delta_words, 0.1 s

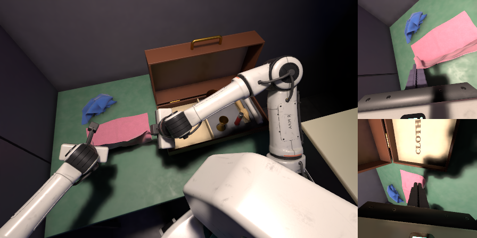R -104 647 341, -39 85 36, 10 43 -90, 2. L -351 646 271, -40 80 45, 91 41 8, 2. Base. Camera 1584, 0 85 53, 100 1 0

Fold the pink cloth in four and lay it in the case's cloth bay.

R right 9 down 31 near 34 ccw 1 tipright 1 close 2 L right 9 down 31 near 32 tipnear 4 cw 1 close 2 B500500500
